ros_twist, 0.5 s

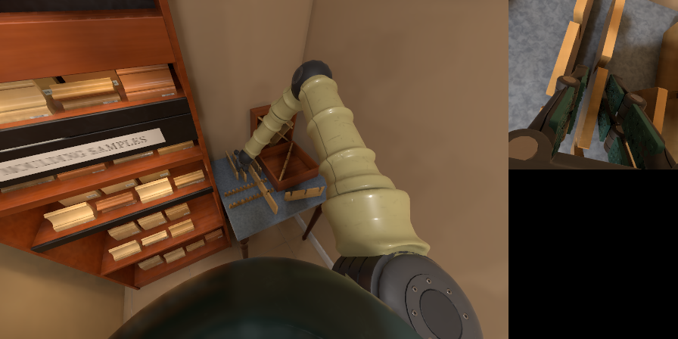R 871 -277 893, 53 0 -85, 1 -100 0, 23. Base. Head -25 46. Camera 123 -34 1690, 63 -29 -72, -42 -91 0

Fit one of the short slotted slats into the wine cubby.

twist: {linear: {x: -0.001, y: 0.001, z: 0.009}, angular: {x: 0.00, y: 0.00, z: 0.00}}
gripper: {position: 0.000}
cmd_vel: {linear: {x: 0.000, y: 0.000}, angular: {z: 0.000}}
head: {pan: 0.00, tilt: 0.00}
